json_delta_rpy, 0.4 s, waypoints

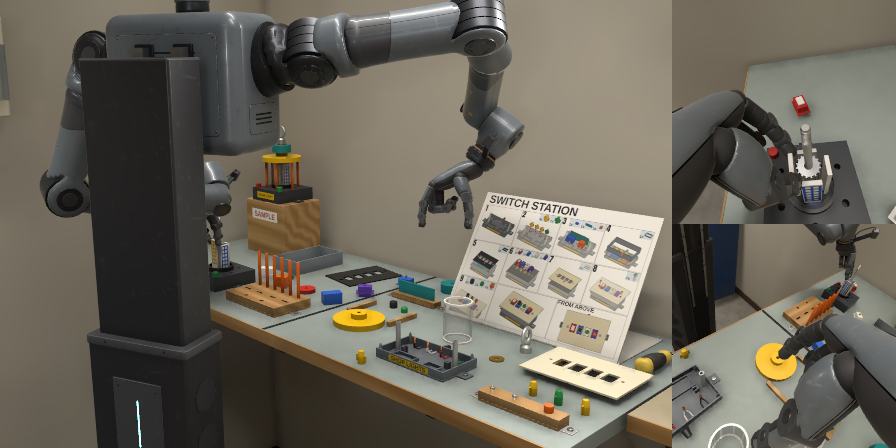R 353 -394 243, -31 -5 -95, 0 100 -5, 53, tips 17 -1 124, 28 94 125, 6 44 75, -13 40 66. L 460 257 117, 41 -14 -90, -11 -99 11, 7, tips 17 -30 123, 25 -62 125, 6 -45 64, -14 -43 56. Base. Camera -1151 -834 581, 89 41 -21, 42 -91 -1

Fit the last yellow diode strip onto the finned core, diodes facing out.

{"right": {"position": {"x": -0.1, "y": 0.0, "z": 0.0}, "thumb": {"thumb_x": 0.1, "thumb_y": -0.2, "thumb_z": 0.0}, "index": {"index_x": -0.1, "index_y": 0.3, "index_z": 0.0}, "middle": {"middle_x": 0.0, "middle_y": 0.1, "middle_z": 0.0}, "ring": {"ring_x": 0.0, "ring_y": 0.0, "ring_z": 0.1}}, "left": {"position": {"x": 0.0, "y": 0.1, "z": -6.6}, "grip": 0.00, "thumb": {"thumb_x": 3.0, "thumb_y": -11.3, "thumb_z": -3.1}, "index": {"index_x": -1.0, "index_y": 12.2, "index_z": -4.1}, "middle": {"middle_x": 0.0, "middle_y": 0.0, "middle_z": -0.1}, "ring": {"ring_x": 0.1, "ring_y": -0.1, "ring_z": -0.1}}}
